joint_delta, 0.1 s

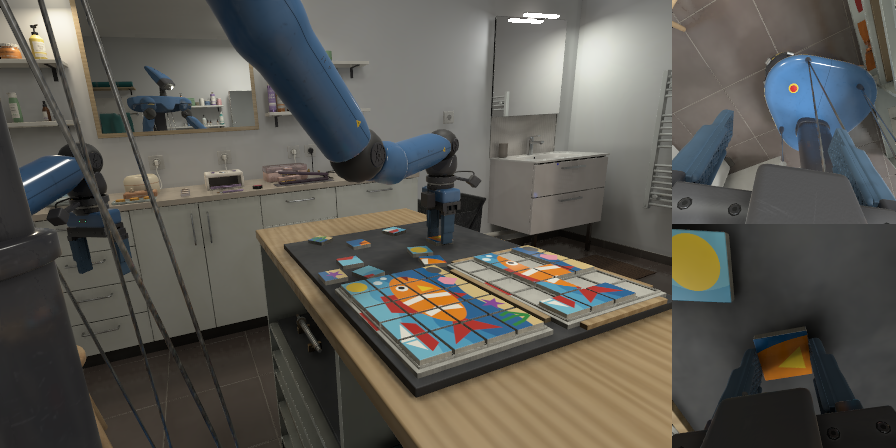R joints 27 36 60 0 -95 -151, 579 -471 892, 0 0 -100, 83 56 0, 47. L joints 1 -32 140 0 -109 -1, 235 217 911, 0 0 -100, 0 -100 0, 94. Torso joints 733. Base. Camera -368 -460 1172, 93 25 -25, 25 -97 -6

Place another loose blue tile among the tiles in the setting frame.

R500498514500488500489 L501500500500500499500 B500500500
